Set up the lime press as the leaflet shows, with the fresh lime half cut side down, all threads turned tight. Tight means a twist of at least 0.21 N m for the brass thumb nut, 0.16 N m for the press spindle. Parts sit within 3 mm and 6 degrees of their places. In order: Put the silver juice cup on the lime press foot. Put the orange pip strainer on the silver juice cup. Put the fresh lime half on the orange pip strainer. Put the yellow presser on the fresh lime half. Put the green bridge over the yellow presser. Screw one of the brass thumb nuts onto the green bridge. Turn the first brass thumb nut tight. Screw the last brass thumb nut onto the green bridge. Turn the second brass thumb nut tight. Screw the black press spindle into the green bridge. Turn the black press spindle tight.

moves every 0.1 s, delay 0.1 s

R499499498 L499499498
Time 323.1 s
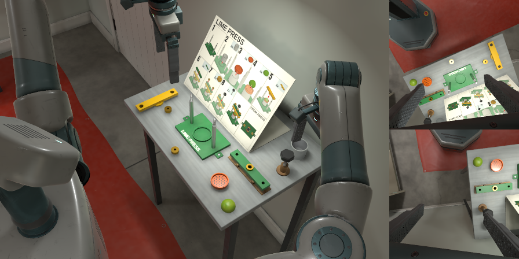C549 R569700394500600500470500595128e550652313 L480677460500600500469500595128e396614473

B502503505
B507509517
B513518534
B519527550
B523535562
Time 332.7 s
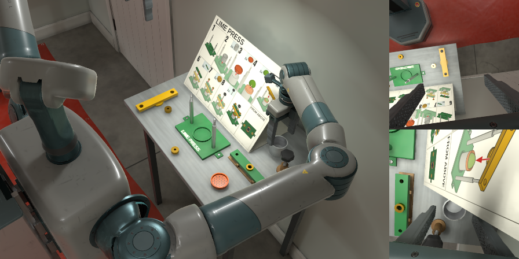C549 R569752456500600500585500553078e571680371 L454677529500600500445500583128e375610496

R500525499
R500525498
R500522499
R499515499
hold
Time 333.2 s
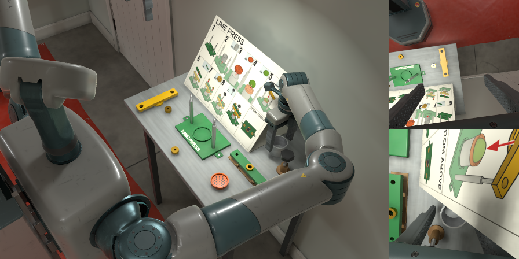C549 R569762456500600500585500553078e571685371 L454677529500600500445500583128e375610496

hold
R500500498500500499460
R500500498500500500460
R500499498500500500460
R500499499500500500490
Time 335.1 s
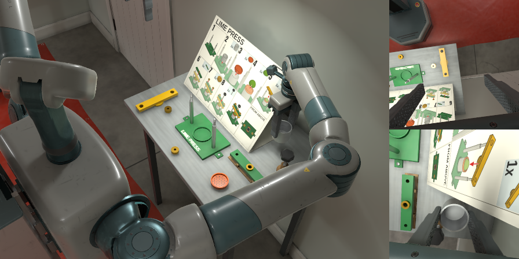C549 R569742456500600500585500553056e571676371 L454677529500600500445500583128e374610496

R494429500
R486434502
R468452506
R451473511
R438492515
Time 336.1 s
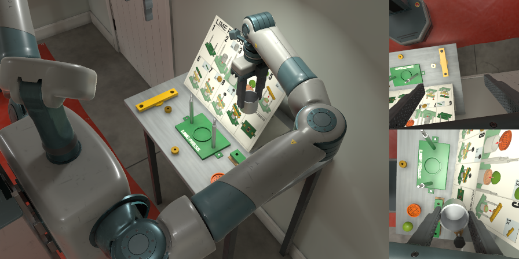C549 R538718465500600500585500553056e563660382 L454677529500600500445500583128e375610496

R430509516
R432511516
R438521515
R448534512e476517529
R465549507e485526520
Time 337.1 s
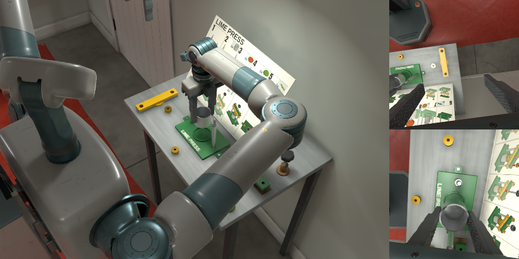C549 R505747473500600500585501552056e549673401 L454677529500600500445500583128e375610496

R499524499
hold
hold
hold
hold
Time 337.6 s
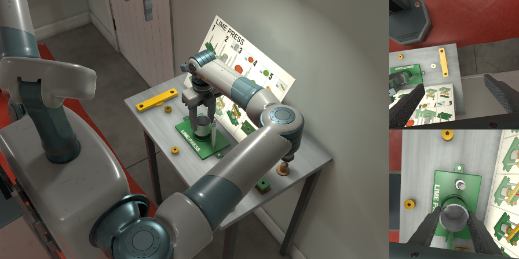C549 R505755474500600500585500553056e549680401 L454677529500600500445500583128e375610496

R500502498
R500506498
R500509498
R500510498
R500510499
R500510499
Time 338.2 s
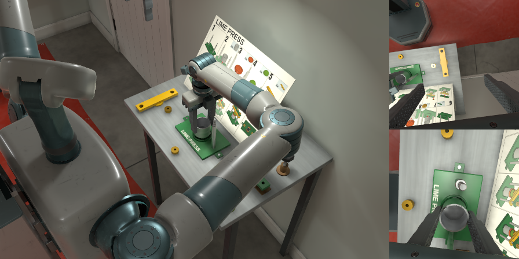C549 R505758473500600500585500553056e549681401 L454677529500600500445500583128e375610496

hold
hold
hold
hold
R500499498500500499516
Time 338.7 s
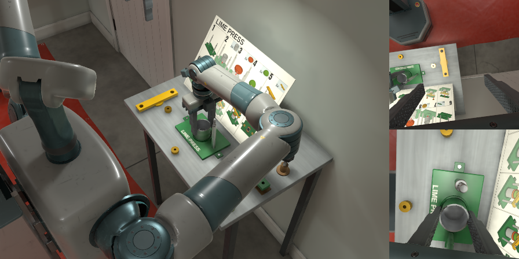C549 R505761473500600500585500553056e549683401 L454677529500600500445500583128e375610496

hold
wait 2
R499499499
hold
hold
R500489499
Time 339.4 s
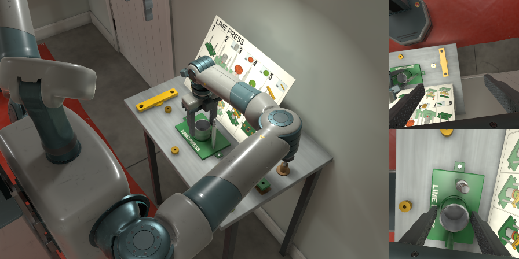C549 R505761473501600500585500553072e549683401 L454677529500600500445500583128e375610496

R502480497
R512472488
R524472475500500500503
R533480460
R535490447
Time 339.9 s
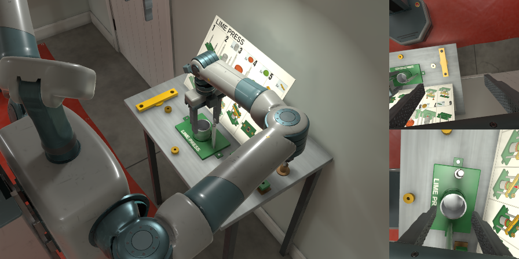C549 R507754471501600500585499553074e552679399 L454677529500600500445500583128e375610496

R528498437
R519502431
R510504428
R504505427499500501504
R500509429
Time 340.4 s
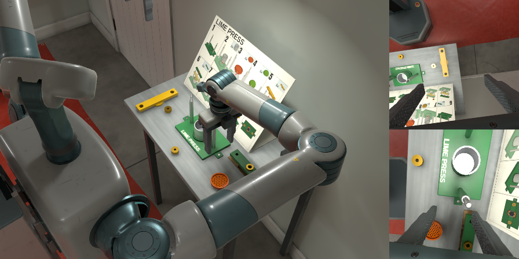C549 R518752448501600501585499553075e567677379 L454677529500600500445500583128e375610496

R499513434
R499518450e515510467
R499520466499500500500
R499516482
hold
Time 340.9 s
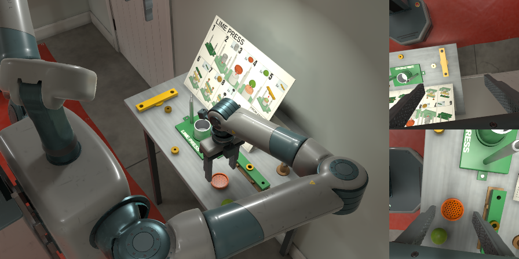C549 R518759425500600501585500553079e575680363 L454677529500600500445500583128e375610496

hold
hold
hold
R500507499 Le503496503
R500516500
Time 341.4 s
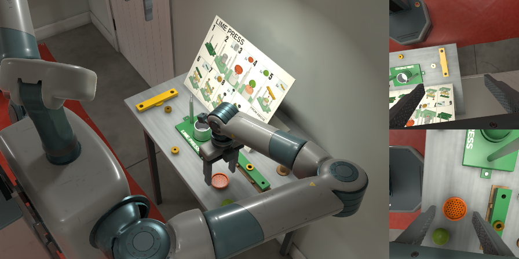C549 R518760424500600500585500553079e575681362 L454677529500600500445500583128e375610496

R500522500
R500524500
R500517499
R499509499
hold
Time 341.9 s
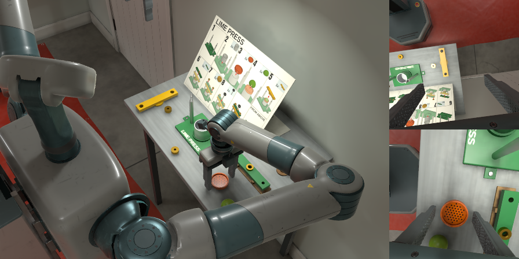C549 R518768424500600500585500553079e574686363 L454677529500600500445500583128e375609497

R499500499501500500460
R500499499500500500460
R500499499500500500460
R500499499500500500490
R500499499500500500490
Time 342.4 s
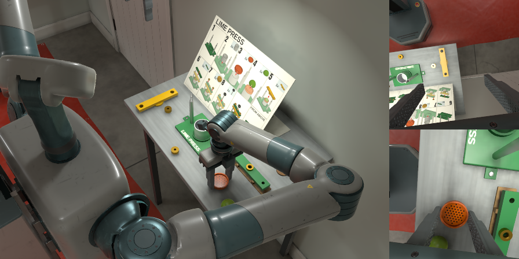C549 R518768424500600500585500553057e574687363 L454677529500600500445500583128e375609496

R500499499500500500490
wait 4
R499490499
R496481502
R487471511
R477467522
R467468532
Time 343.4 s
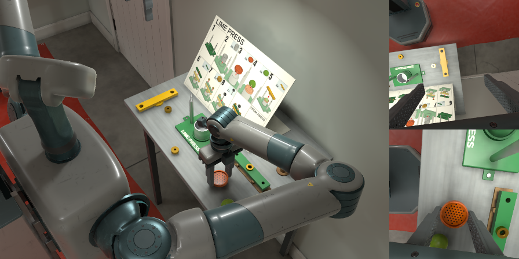C549 R517765425500600500585500553057e574684364 L454677529500600500445500583128e375609496

R460471540e473482552 Le502500501
R456474545
R457476549501500500500
R462477553
R471478556
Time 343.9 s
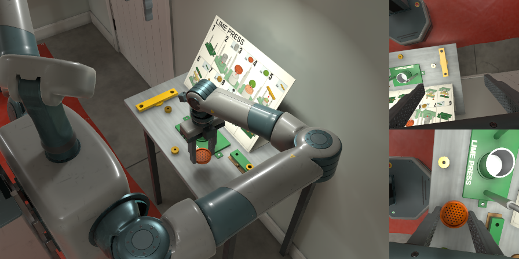C549 R502753441500600499585500553057e564677383 L454677529500600500445500583128e375609497

R487479558
R505481559
R520486555
R528493549
R525504535
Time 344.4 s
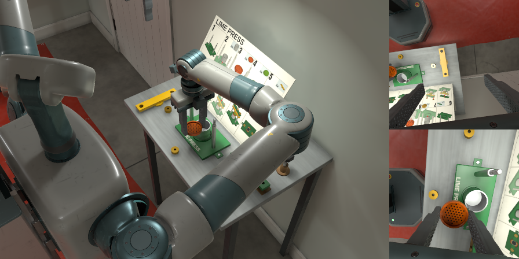C549 R498746463500600499585501552057e552673398 L454677529500600500445500583128e375609496

R518513522
R509513510
hold
R502502500
hold
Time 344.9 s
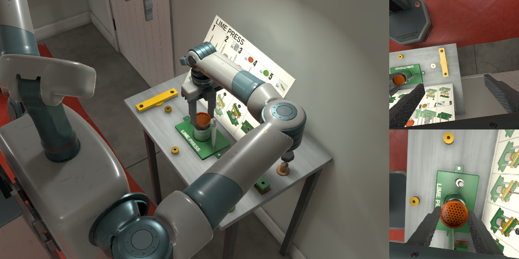C549 R505749473500600500585500553057e549676401 L454677529500600500445500583128e375609496

hold
hold
R500503499
R500507499
R499510498
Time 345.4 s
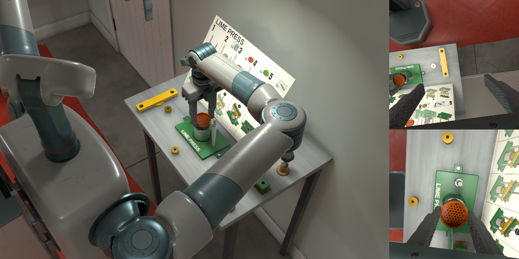C549 R505749473500600500585500553057e550676401 L454677529500600500445500583128e375609496

R499511498
R500511498
R500511499
R500508499
hold
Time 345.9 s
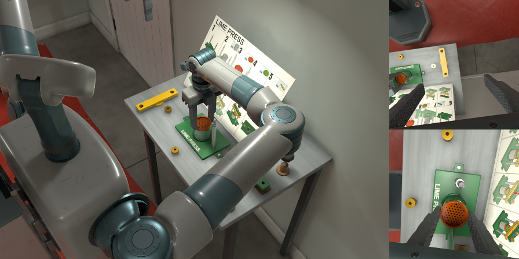C549 R505754473500600500585500552057e549679401 L454677529500600500445500583128e375609496

hold
hold
R500499499500500500516
hold
hold
hold
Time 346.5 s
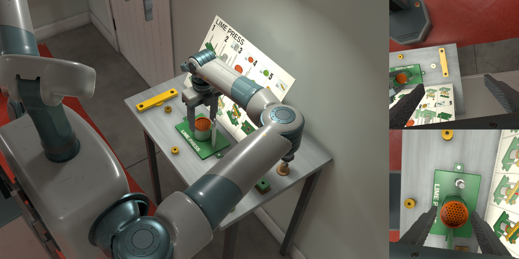C549 R505755473500600500585500553073e549679401 L454677529500600500445500583128e375609496

hold
R500499498
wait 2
R500490498
R501481496
R508474483
R515476467
R523484450
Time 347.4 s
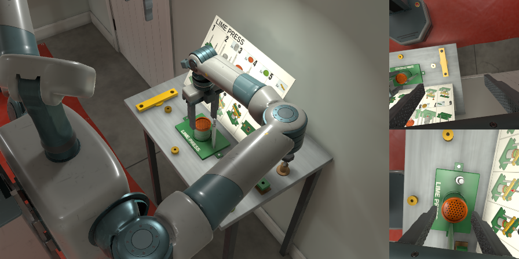C549 R505751472500600500585500553073e550677400 L454677529500600500445500583128e375609496

R528493441500500500497
R530500436
R530504434
R529506433
R527507432
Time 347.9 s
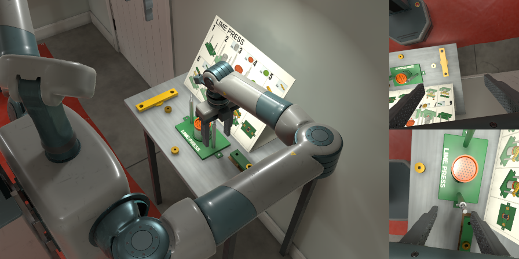C549 R516748451501600501585499553070e565675382 L454677529500600500445500583128e375609496

R524508431e529503440
R520508430e526503439
R513508429e521502442
R506508429499500501497
R499511432
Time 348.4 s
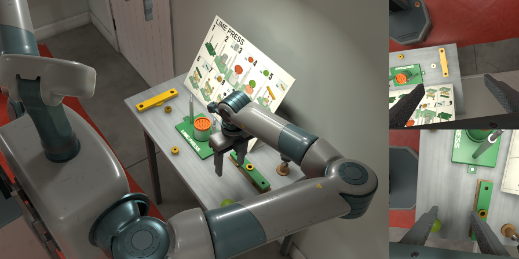C549 R525751425501600501585499552070e577676358 L454677529500600500445500583128e375609497

R494515439
R493520454
R495522471
R498517485
R499510493
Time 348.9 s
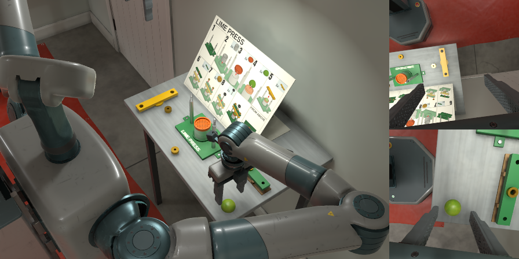C549 R524757404500600501585500553067e581680341 L454677529500600500445500583128e375609497

hold
hold
hold
R499509499500500500497
R500518500
R500526500500500500495
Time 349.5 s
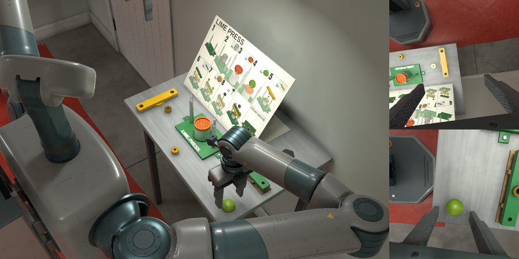C549 R523760402500600500585500553064e581682340 L454677529500600500445500583128e375609497

R500527500e497516504
R500519499500500499495
R499511499
hold
R500501498500500500495
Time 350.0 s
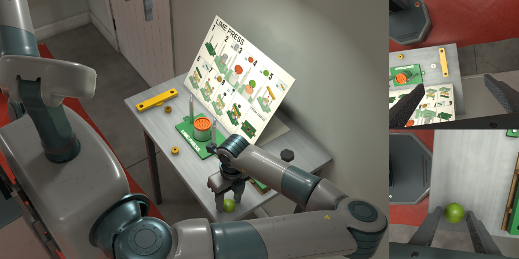C549 R523769403500600500585500553054e580688341 L454677529500600500445500583128e375609497

hold
R500499499500500500495
R500499499
R500499499501500500495
R500499499
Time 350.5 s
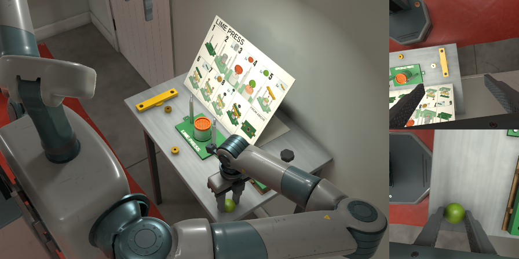C549 R523769403500600499585500553043e580688342 L454677529500600500445500583128e375609497

R500499499500500500495
hold
R500499499500500500495
R500499499500500500504
hold
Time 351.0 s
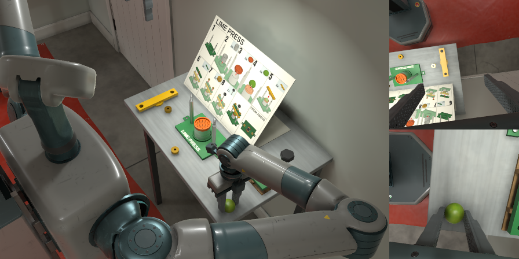C549 R523769403500600500585500553040e580688341 L454677529500600500445500583128e375609497

hold
R498489500
R495479504
R487470517
R476467530
R467469544
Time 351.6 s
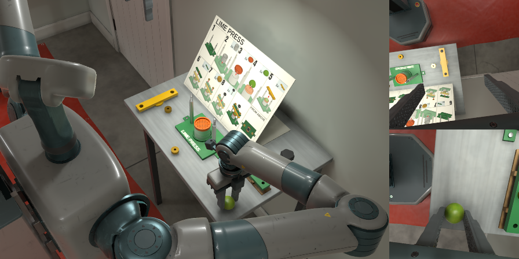C549 R523765403500600500585500553040e580685343 L454677529500600500445500583128e375609497

R461472552e479485569
R458476557e474487571
R457478559e469486570 Le503500501
R458480560e467488567
R462481561
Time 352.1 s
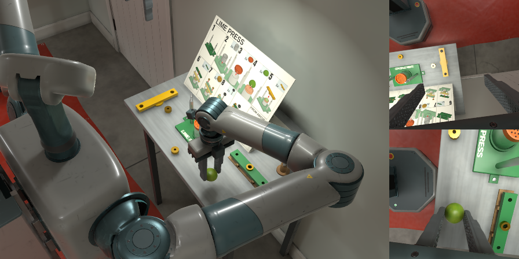C549 R508753424500600499585500553040e572679369 L454677529500600500445500583128e375608497

R469480565
R477480567
R491481569
R504482569
R517486566
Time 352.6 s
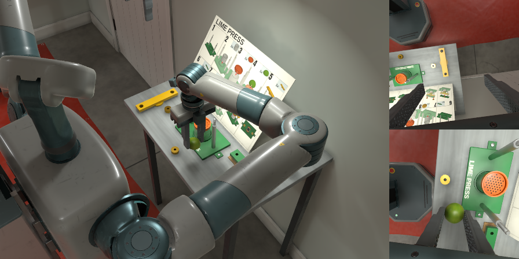C549 R497746450500600498585501553040e558675392 L454677529500600500445500583128e375609496

R524493560
R523503545
R517512529
R510513514
hold
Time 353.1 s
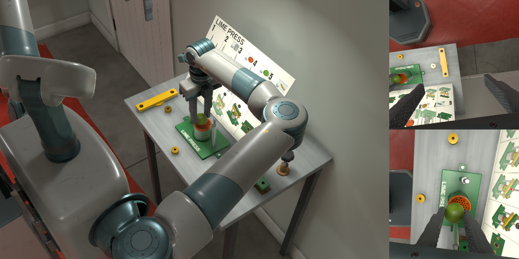C549 R503744471500600498585501552040e550674401 L454677529500600500445500583128e375609496

hold
R501500499
hold
hold
R500504499
R500509498
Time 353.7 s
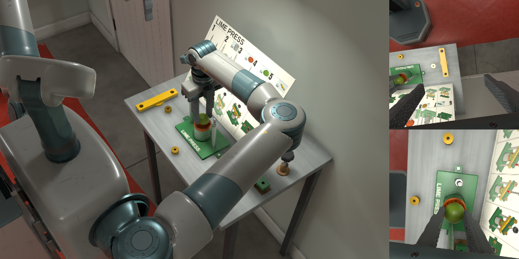C549 R505747473500600500585500553040e549676401 L454677529500600500445500583128e375609496

R499513498
R499514498
R499510498
hold
hold
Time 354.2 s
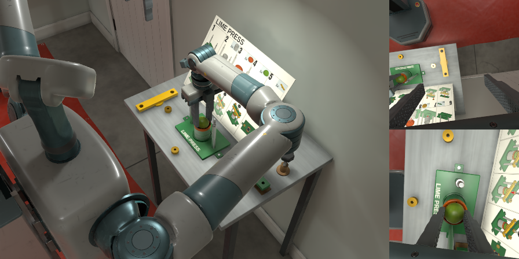C549 R505751473500600499585500553040e549678401 L454677529500600500445500583128e375609496

hold
hold
R500499499501500500513
hold
hold
hold
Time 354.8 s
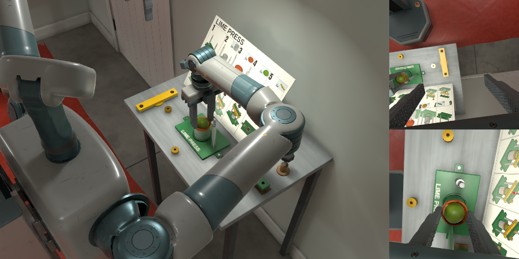C549 R505752473500600500585500553053e549679401 L454677529500600500445500583128e375609496

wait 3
L499499499
L496498500
L493498501500499500500
L490498502501498499500
L487498504501497499500e491501499
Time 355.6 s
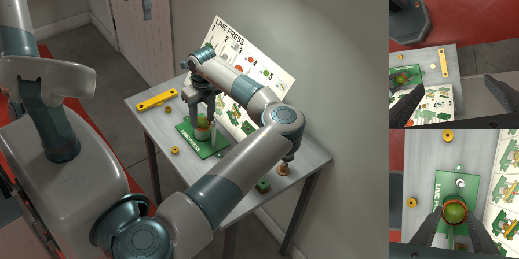C549 R505752473500600500585500553053e549679401 L453677530500600500445500583128e374609496

L484498505501496499500e488501498
L480498506501496499500e486501497
L477498507501495499500e483503497
L475499508501495499500e480505496
L472500508501494498500e478507496
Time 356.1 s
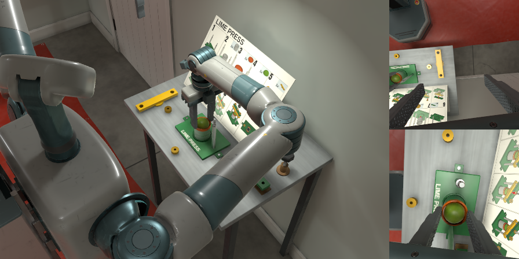C549 R505752473500600500585500553053e549679401 L446677533502600501440500580128e368610495

L470501508501494498500e476509496
L468503508501494498500e474510495
L466505508501493498500e473512496
L465507508501493498500e472514495
L465509507500493498500e471517496
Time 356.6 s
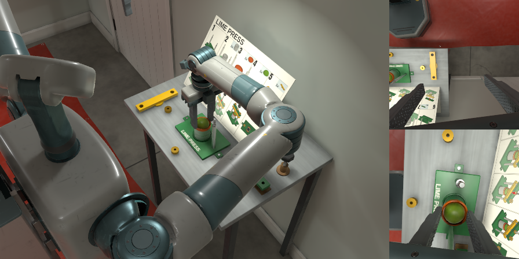C549 R505752473500600500585500553053e549679401 L434678537505600503433501575128e357614493

L465511506500493497500e471519496
L465514505499493497500e470521496
L466517504499493497500e470524496
L468520502499494497500e472526497
L471523501498494497500
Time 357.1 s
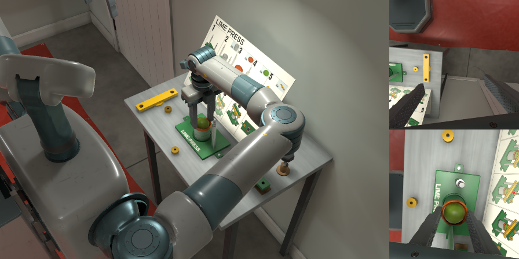C549 R505752473500600500585500553053e550679401 L420683540509600503427505568128e344621491

L475525500498495496500
L478527498497496496500
L482530497497497496500e478536502
L487531495497497496500e481538504
L492533494497498496500e484540506
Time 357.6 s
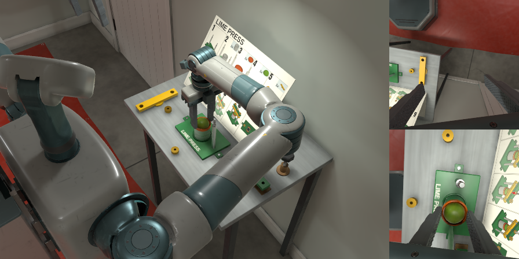C549 R505752473500600500585500553053e550679401 L411694540515599500423512563128e333634489

L497533493497499496500e487541507
L502534492497500496500e491542509
L507533490497502496500e495543511
L512533489497503497500e498544513
L517531488497504497500e503541515
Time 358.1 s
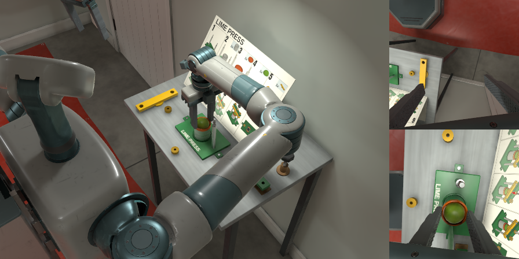C549 R505752473500600500585500553053e550679401 L411708538521598496424519562128e327649491

L522530488497504497500e507541517
L525528487497504497500e511539518
L528526487498505497500e514538519
L530523486498505498500e516534519
L532521486498506499500e521530521
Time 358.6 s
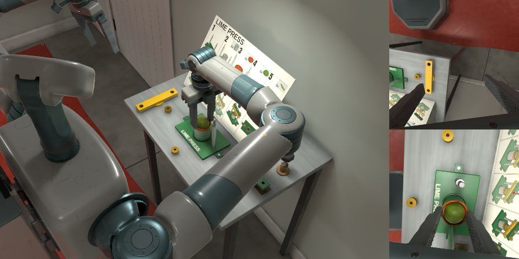C549 R505752473500600500585500553053e550679401 L420720533525596491428525565128e329664497

L532519486498506500500e524526522
L533517487498506500500
L532514487498505501500
L531512487498505502500
L531509487499506503500
